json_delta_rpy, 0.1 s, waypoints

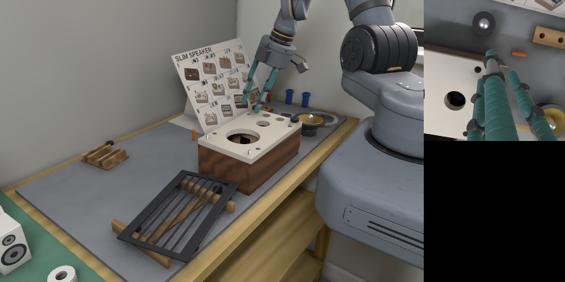R 518 -260 144, 28 12 -95, 79 -59 16, 45. Base. Camera 20 584 524, 55 -70 -47, -79 -62 0

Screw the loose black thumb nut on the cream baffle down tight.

{"arm": {"position": {"x": -4.1, "y": -1.8, "z": 7.3}, "rotation": {"roll": -6.5, "pitch": 6.2, "yaw": 20.4}}}
